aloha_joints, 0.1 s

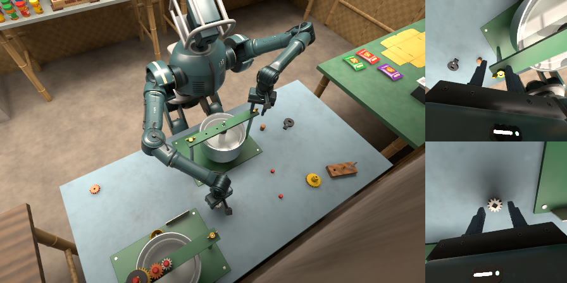R joints 89 31 -103 65 -85 78 29, 580 -228 33, -1 0 -100, 8 -100 0, 50. L joints 130 33 -108 112 -57 84 29, 371 104 249, 0 0 -100, -68 -73 0, 40. Torso joints 255. Base. Camera 839 -468 1061, -45 32 -84, 53 85 5
[2.274, 0.580, -1.887, 1.955, -0.997, 1.458, 0.498, 0.36, 1.560, 0.545, -1.792, 1.138, -1.479, 1.366, 0.506, 0.45, 0.255, 0.000, 0.000, 0.000]

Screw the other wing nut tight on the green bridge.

[2.305, 0.610, -1.890, 2.026, -0.980, 1.456, 0.592, 0.19, 1.560, 0.544, -1.792, 1.137, -1.479, 1.366, 0.506, 0.45, 0.255, 0.000, 0.000, 0.000]
